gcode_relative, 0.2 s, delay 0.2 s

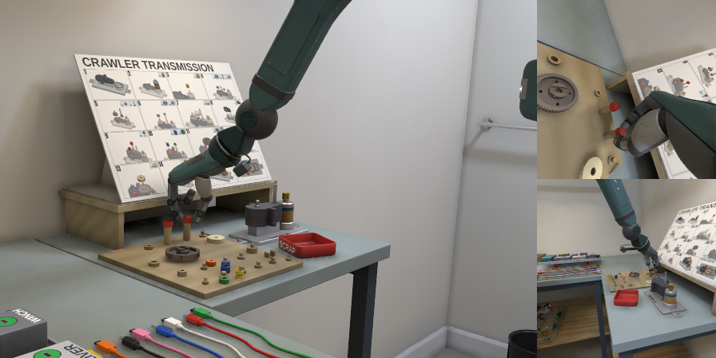R 722 17 57, 15 -22 -96, 95 32 7, 5, tips 15 32 124, 16 59 125, 7 44 72. Base. Camera 125 1036 336, 39 -91 -17, -92 -40 5

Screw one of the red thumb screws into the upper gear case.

G91 G1 X0.0 Y1.0 Z14.7 A0.0 B0.0 C0.0 S0.0
M100 (middle) 0.0 0.1 -1.6
